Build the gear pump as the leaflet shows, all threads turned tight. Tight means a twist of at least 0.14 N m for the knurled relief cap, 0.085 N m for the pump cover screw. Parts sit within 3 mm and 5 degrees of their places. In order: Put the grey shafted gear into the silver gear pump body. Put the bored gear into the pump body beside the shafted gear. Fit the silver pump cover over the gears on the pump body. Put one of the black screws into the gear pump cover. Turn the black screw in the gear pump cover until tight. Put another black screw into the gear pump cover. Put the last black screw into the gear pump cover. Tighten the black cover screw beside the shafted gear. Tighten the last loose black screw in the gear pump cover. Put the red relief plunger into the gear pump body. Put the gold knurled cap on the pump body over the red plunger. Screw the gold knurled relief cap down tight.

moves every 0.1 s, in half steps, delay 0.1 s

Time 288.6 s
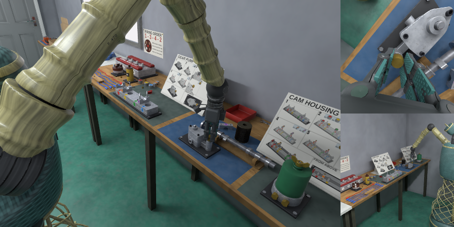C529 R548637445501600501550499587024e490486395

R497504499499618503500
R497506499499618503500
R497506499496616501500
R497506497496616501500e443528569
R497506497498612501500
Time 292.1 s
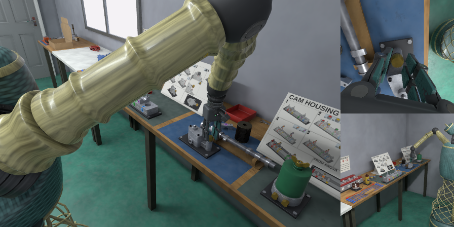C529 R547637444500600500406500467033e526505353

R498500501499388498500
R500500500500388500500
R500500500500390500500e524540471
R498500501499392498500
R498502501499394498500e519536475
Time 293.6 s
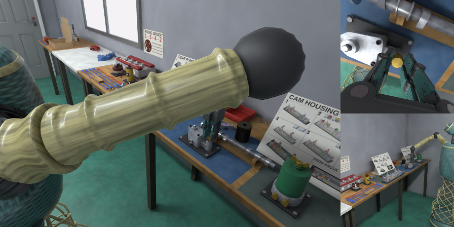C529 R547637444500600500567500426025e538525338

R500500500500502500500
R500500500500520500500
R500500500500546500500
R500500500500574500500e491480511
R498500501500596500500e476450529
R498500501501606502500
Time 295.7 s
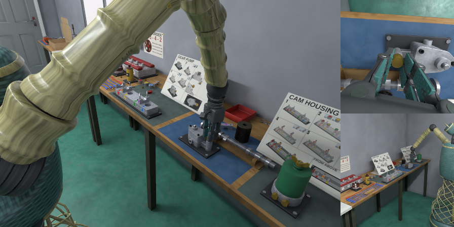C529 R548637444500600501468499595025e503488379

R498500501498618501500
R498500501498618501500
R498500501498614501500e443500565
R498500501498604501500e454502553
R498500501498596501500e462504546
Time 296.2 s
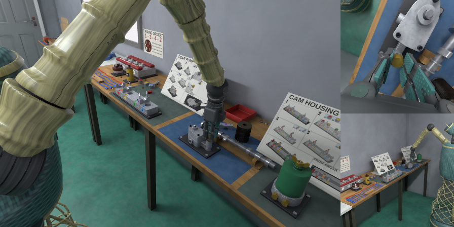C529 R548637445500600501570500571025e488486397

R498500501498598501500
R498500501498608501500
R498500501498616501500
R498502501498618501500e445524562
R498502501498612501500
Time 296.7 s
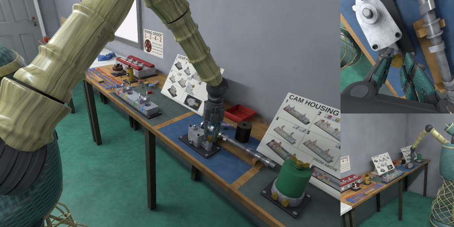C529 R548637445500600500598500481025e475488412

R498500501500602500500e463520542
R498500501500584500500e486506515
R500500500500546500500
Re503498497
hold
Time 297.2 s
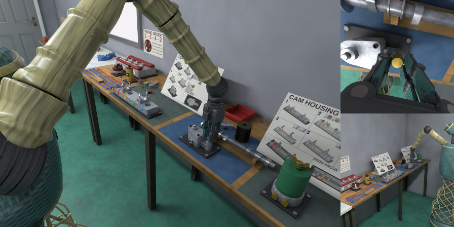C529 R548637445500600500553500415025e468492420

R498500501
R498500501500492500510
R498500501500468500508
R500500500500440500500
R501500497500412500500e545480450
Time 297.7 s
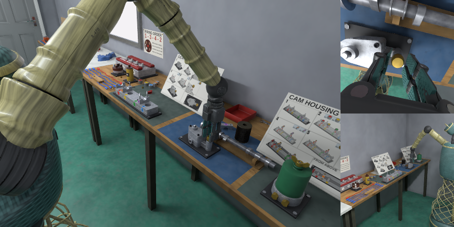C529 R547637445500600500561500421034e470491419

R500500500500390500500
R500498500500382500500
R498498501500382500500e562484431
R498500501500382500500
R500500500502382499500
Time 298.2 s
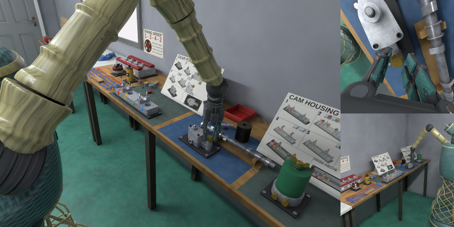C529 R547637445500600499600500507033e483486403

R500500500500382500500
R500498500500382500500e559506430
R498498501500382500500
R500500500500382500500
R500500500500382500500e560520432
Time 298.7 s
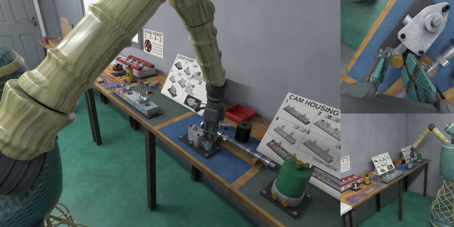C529 R547637445500600500537500593033e499487385

R498500501500382500500
R500500500500382500500
R500498500500382500500e558534433
R500498500500382500500
R499500498502382499500
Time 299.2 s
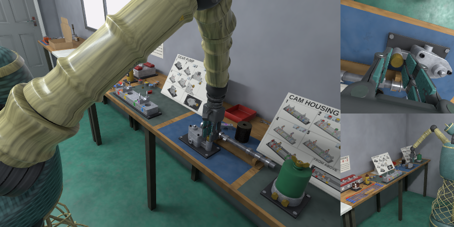C529 R547637445500600500433500574033e514494367

R500500500502382499500e548544442
R498500501499382498500
R500500500499384498500e539546451
R498502501500386500500
R500500500500388500500
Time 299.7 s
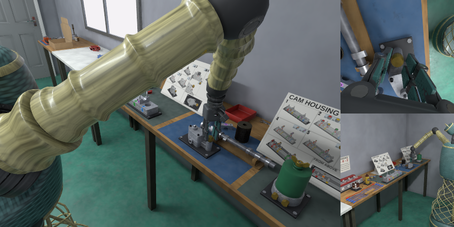C529 R547637445500600500404500473033e526505353

R500500500500388500500e530542463
R498500501499390498500
R499500498499390498500e524540469
R500500500500392500500
R500500500500392500500
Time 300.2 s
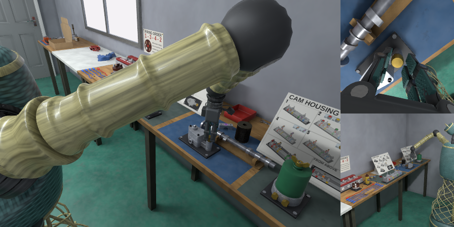C529 R547637444500600499475499403033e534516343

R498500501500398500500e516532478
R496500501500408500500
R500500500502438499500
R500500500502472499500
hold
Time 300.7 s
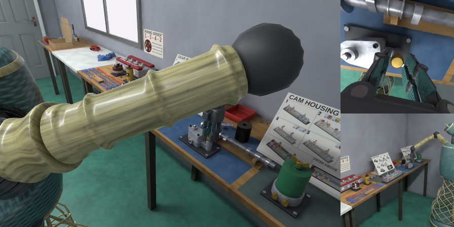C529 R547638444500600500557500418033e537524338

hold
R498498501500502500467
hold
R500500500
hold
hold
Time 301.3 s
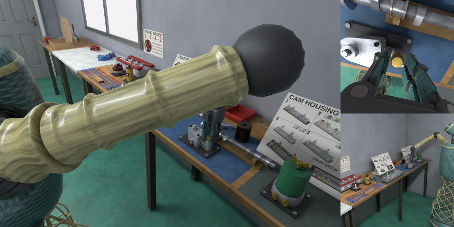C529 R547638444500600500559500419033e537524338

hold
hold
hold
R500498500498504501500
R500498500498528501500
R498498501500556500500e494486508
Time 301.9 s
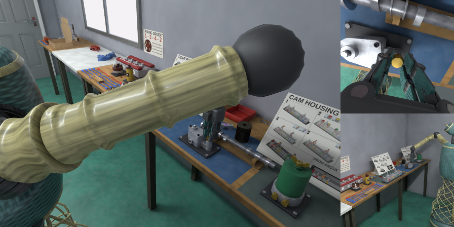C529 R547638444499600500558500418025e537524338

R498500501500582500500e480458528
R498500501500598500500
R498500501498606501500
R498500501498608501500
R498500501500610500500
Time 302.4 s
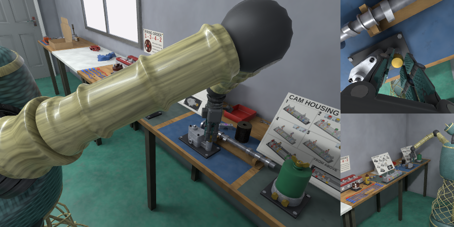C529 R547638444500600500485500401025e532514345

R498500501498612501500
R498500501498614501500
R498500501499616503500e462458546
R498500501501618502500
R498500501498618501500e457460554
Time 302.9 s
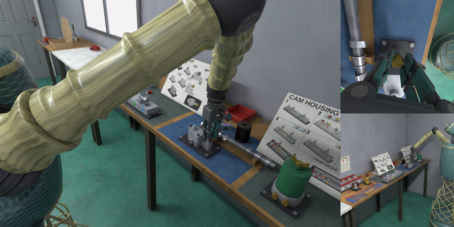C529 R547638444500600500406500465025e523502356

R499500503498618501500
R499500503499618503500
R499500503501620502500
R499500503500618500500e445470564
R498500501498618501500
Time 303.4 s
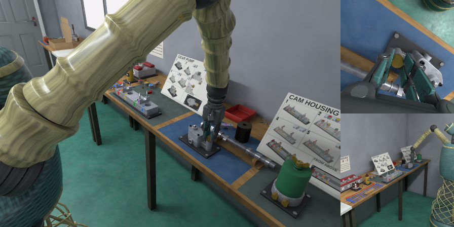C529 R548638444499600501428499569025e510491372

R498500501498620501500
R498500501498620501500
R498500501498618501500e444490567
R498500501498618501500
R498500501498618501500
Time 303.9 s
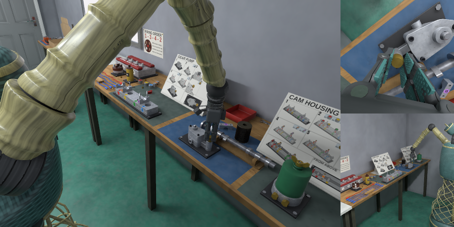C529 R548638445500600501531499595025e495486389

R498500501498610501500e450502559
R498500501498598501500
R498500501498596501500e459508549
R498500501499604503500
R498500501499612503500
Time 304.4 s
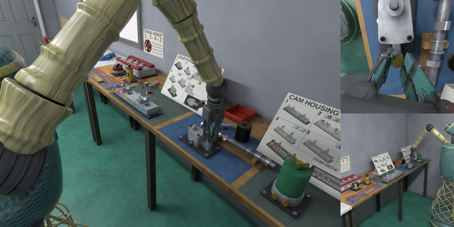C529 R548637445501600500597499525025e482487404

R497500499498616501500
R497502499498616501500
R498500501498604501500e459524547
R498500501498584501500e488508514
R497500499500548500500
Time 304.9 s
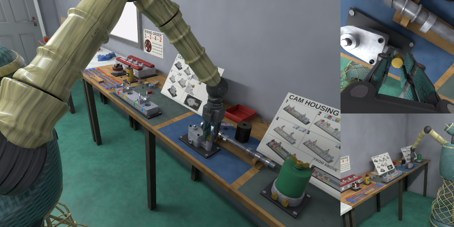C529 R548637445500600500570500429025e468492420

R497500499500516500500
hold
R498500501
R498500501500496500510
R498500501500476500508
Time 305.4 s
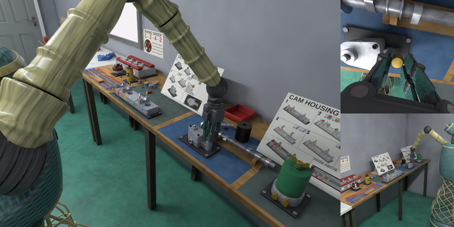C529 R548637445500600500552500415025e468492420

R500500500500452500500e528486470
R499500498500422500500
R501498497500396500500
R500498500500384500500e558480434
R499500503500384500500
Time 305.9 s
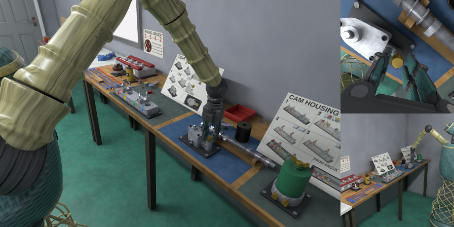C529 R548637445500600500590500456033e476489412

R500500500500384500500
R500500500500384500500e560494432
R498498501500384500500
R500498500500384500500
R500498500500384500500
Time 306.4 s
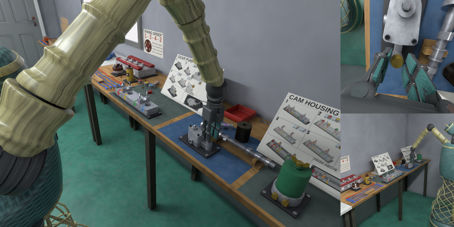C529 R547638445500600500580500560033e491486394

R500500500500384500500e561512429
R500500500500384500500
R500500500500384500500
R498500501500384500500
R498500501500384500500e558532433
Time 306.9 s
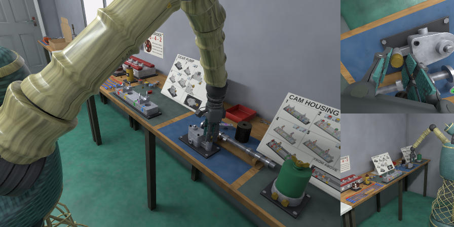C529 R548638445500600500483500599033e506490377

R500500500500384500500
R501500497500384500500
R500500500502384499500e550542440
R498498501502384499500
R498500501499384498500e544546448
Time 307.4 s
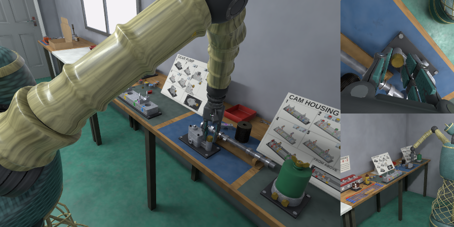C529 R548638445500600500405500530033e520499360

R500500500499384498500
R500502500500386500500
R498500501500388500500e530544463
R498498501499388498500
R497500499499388498500e525542468
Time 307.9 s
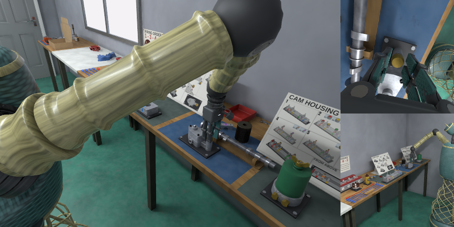C529 R547638445500600500429500430033e530511348

R498500501500392500500
R500502500500394500500
R500500500500408500500e515530480
R498500501500430500500
R498498501500456500500
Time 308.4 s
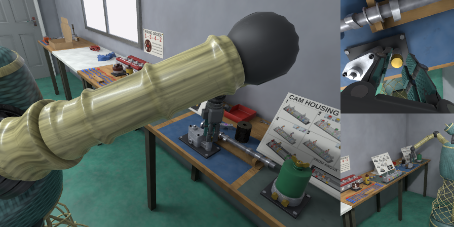C529 R547638444500600500519500402033e536521341

hold
hold
R500500500500500500467
R500500500
hold
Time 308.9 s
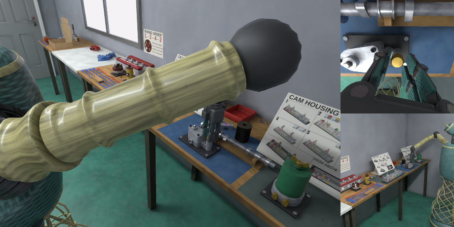C529 R547638444500600500538500407031e536522340

hold
hold
R500500500500516500500
R498500501500542500500
R498502501500570500500e480458528
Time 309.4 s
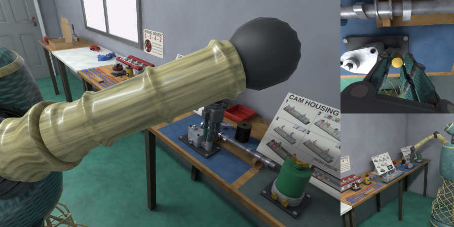C529 R547638444500600500530500404025e536522340

R498502501500592500500
R498502501500604500500
R498502501501610502500
R498502501501612502500
R498502501498612501500
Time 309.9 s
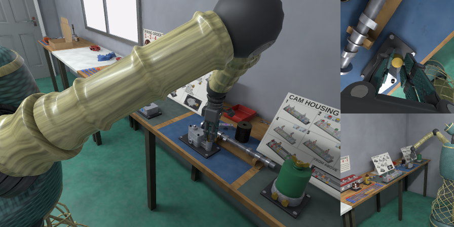C529 R547638444499600500442500418025e530510348

R498502501498614501500
R499502503498616501500e459458549
R498502501499618503500
R498502501501620502500
R498502501498618501500
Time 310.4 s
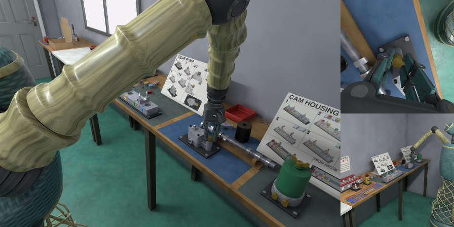C529 R548638444500600501401499513025e520498361

R497504503498618501500e450468567
R499504503498618501500
R498504501499618503500
R498504501499618503500
R498504501498620501500
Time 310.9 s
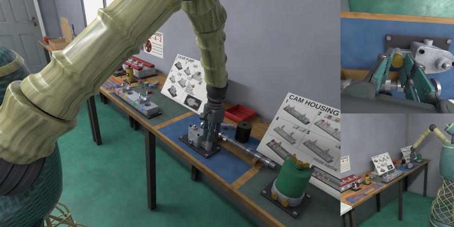C529 R548638444500600501468499595025e506489378

R498504501498620501500e441490570
R498504501498618501500
R498504501498614501500
R498506501498606501500
R498506501498596501500e460504551
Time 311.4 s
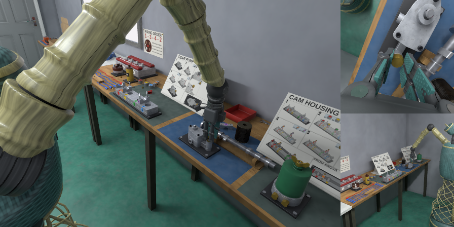C529 R548638445500600501570500572025e490486395

R498506501498600501500e463508548
R498506501498610501500
R498506501498616501500
R498506501498618501500e443524569
R498506501498610501500
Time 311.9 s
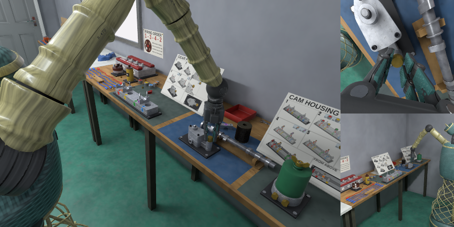C529 R548638445500600501598500479025e478488410

R498506501498600501500
R498506501498574501500
R498506501498534501500
hold
hold
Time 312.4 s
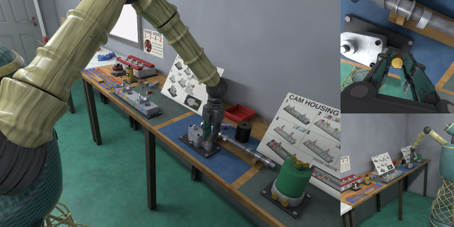C529 R548638445500600500567500426025e467494422

R498506501500514500500e510498492
R498504501500526500500e513496487
R498504501501520502500
hold
R498504501
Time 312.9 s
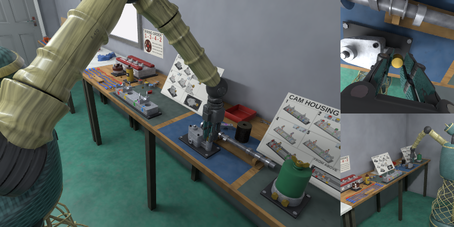C529 R548638445500600500558500418025e468493421

hold
R498504501500502500510
R498504501500502500507
hold
hold
hold
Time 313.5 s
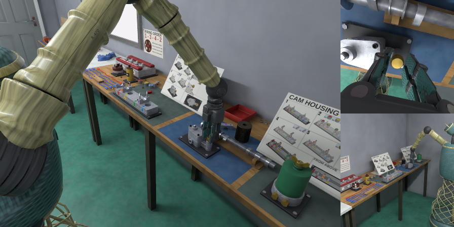C529 R548638445500600500557499418032e468493421

R500498500
R500494500
R500490500
R498488501
R498492501
R500496500
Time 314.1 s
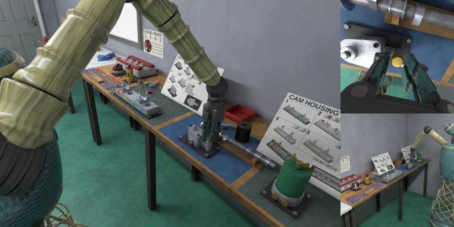C529 R548637445500600500557500418032e467492421

hold
hold
R497486499500500500540
R498472501500500500540e501476479
R497456499500500500540e503464465
R499446496500500500540
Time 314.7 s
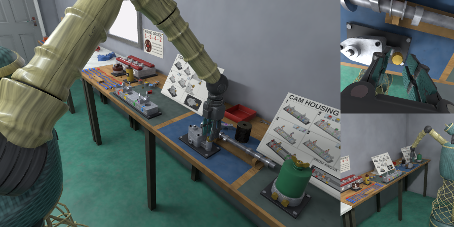C529 R547633445500600499557499418046e467490419

R496442495500500500540
R492444496500500500527e482466472
R492444494e486464469
R491444490e486462465
R486444488e481464466
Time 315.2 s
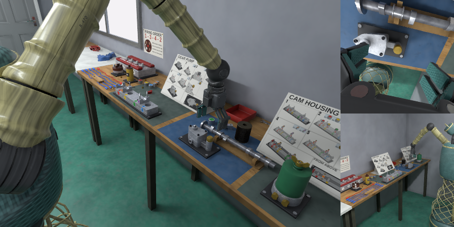C529 R546618444501600500557499418112e462480411

R483444487e474466471
R483446487e477466468
R483452487e479468469
R487466487e483480480
R491478492
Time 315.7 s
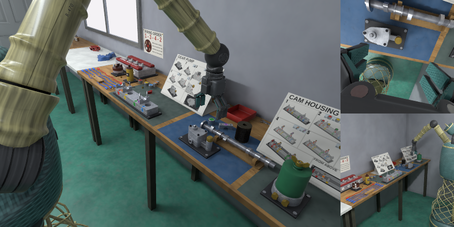C529 R542604440501600500556500417112e456470402

hold
hold
R500500500
hold
hold
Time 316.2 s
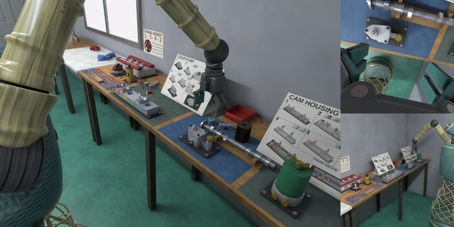C529 R541601439500600500557500417112e454469401

hold
hold
hold
hold
hold
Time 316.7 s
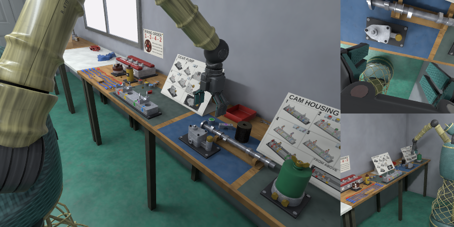C529 R541601439500600500557500417112e454469401

hold
hold
hold
hold
hold
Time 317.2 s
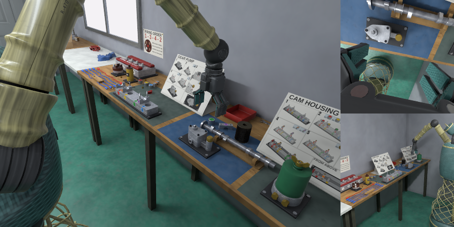C529 R541601439500600500557500417112e454469401

done
